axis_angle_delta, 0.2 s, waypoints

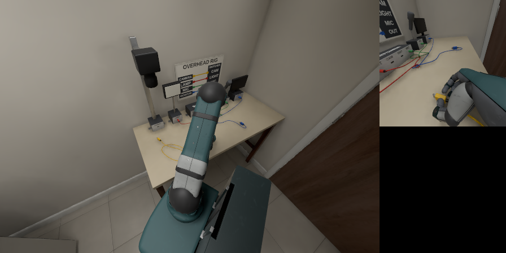R 188 -464 880, 63 -33 -71, -59 -79 -16, 8, tips 18 31 106, 18 63 108, 6 44 75. Base. Head -59 47. Camera -18 105 1629, 36 -59 -73, -86 -52 0

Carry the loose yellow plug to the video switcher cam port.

position: -1.9 -3.0 -0.6; rotation: 0.03 -0.57 -0.82 7.5; gripper: 0.8; thumb: 0.0 0.0 0.0; index: 0.0 -0.1 0.0; middle: 0.0 -0.1 0.0
base: 0.0 0.0 0.0
